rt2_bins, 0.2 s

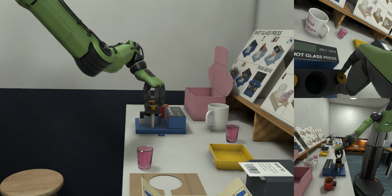R 414 -524 106, -1 0 -100, -35 -94 0, 16, tips 12 25 124, 15 69 125, 6 43 74, -10 40 66. Base. Camera -764 -678 383, 97 15 -21, 16 -99 2

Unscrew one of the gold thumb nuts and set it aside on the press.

0 129 128 128 129 128 128 220 129 128 128 128 128 128 128 128 128 128 128 128 128 128 128
